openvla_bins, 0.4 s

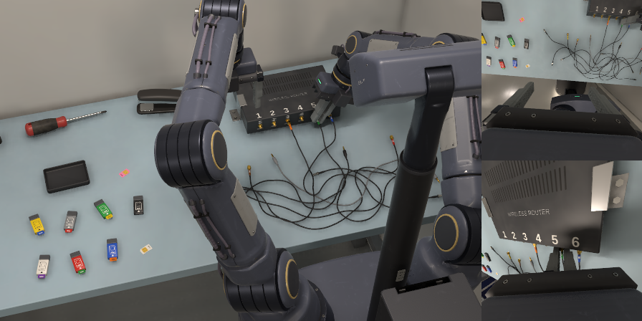R 190 -106 1965, -41 68 61, 88 11 47, 7. L -28 -105 1553, 1 66 75, 97 -19 15, 110. Camera 1446, -1 -66 -75

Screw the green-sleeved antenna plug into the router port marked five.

129 128 128 125 121 134 1 128 128 128 128 128 128 255
